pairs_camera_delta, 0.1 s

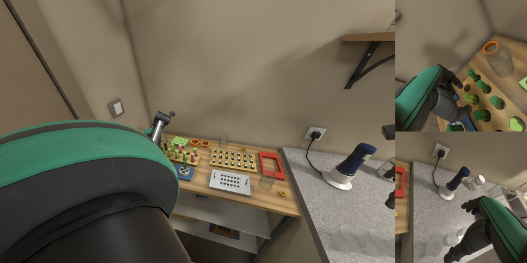R 493 145 334, 1 82 57, 78 -36 52, 96, tips 15 -12 123, 21 106 124, 4 106 125, -13 107 122, -28 104 102. L -254 60 794, 0 82 57, 89 27 -38, 24, tips 15 -19 124, 15 -74 126, 7 -43 74, -10 -40 65, -21 -39 59. Base. Head 51 34. Camera 612, -1 -82 -57

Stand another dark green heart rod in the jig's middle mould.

R: position x=+0 y=+0 z=-1 | L: position x=+0 y=-11 z=+35 rotation rx=+0.2 ry=-14.1 rz=-9.9 grip=-1 thumb thumb_x=+0 thumb_y=+0 thumb_z=+0 index index_x=+0 index_y=+1 index_z=+0 middle middle_x=+0 middle_y=+0 middle_z=-1 ring ring_x=+0 ring_y=+0 ring_z=+0 little little_x=+0 little_y=+0 little_z=+0 | base forward=+0 left=+0 turn_left=+0.0 | head pan=-0.1 tilt=+0.0
